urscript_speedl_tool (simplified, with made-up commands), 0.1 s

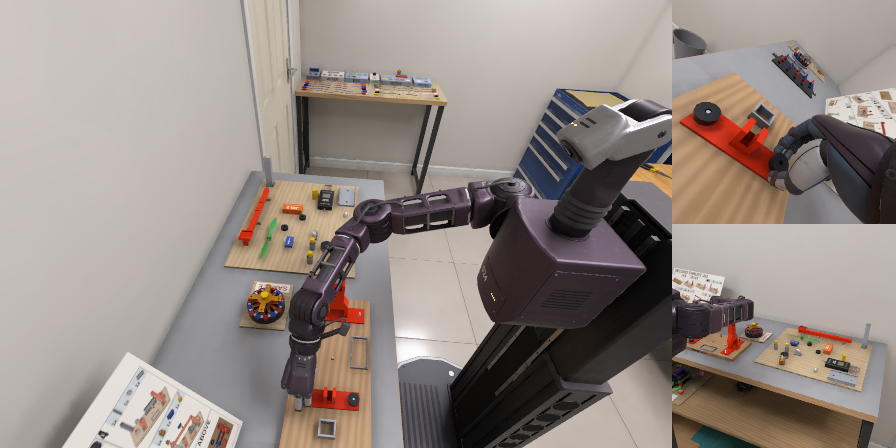R -34 718 256, -1 100 -2, -14 -2 -99, 20, tips 12 21 104, 20 54 106, 5 55 105, -8 36 47, -18 35 43. Base. Camera 1614, 3 66 75, 100 -4 0

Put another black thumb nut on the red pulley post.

speedl(in_tool([0.000, 0.000, 0.000, 0.00, 0.00, 0.00]), a=5)
rq_move(171)
set_thumb([0.001, -0.027, 0.001])
set_index([0.002, 0.022, 0.002])
set_middle([0.000, 0.024, 0.003])
set_ring([0.000, 0.000, 0.000])
set_little([0.000, 0.000, 0.000])
set_base([0.000, 0.000, 0.00])
